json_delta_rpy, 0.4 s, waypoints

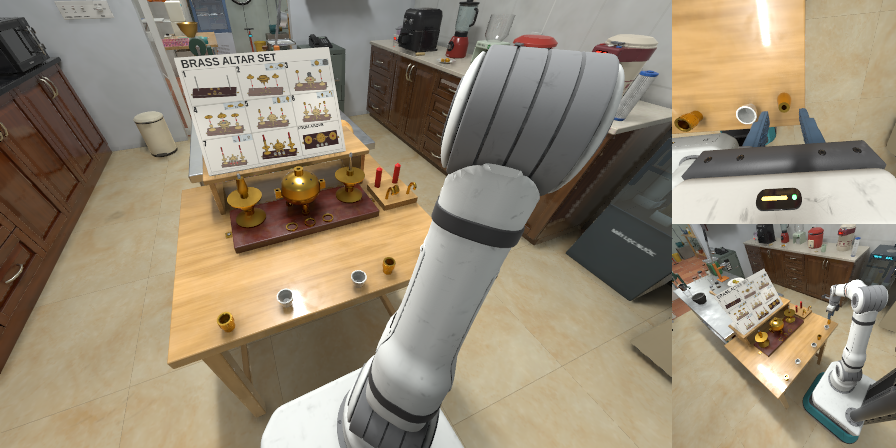R 340 -357 82, 0 0 -100, -3 -100 0, 43. Base. Head -23 43. Camera 0 118 550, 67 -29 -68, -39 -92 0

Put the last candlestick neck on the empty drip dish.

{"arm": {"position": {"x": 0.9, "y": -0.1, "z": -64.9}}}
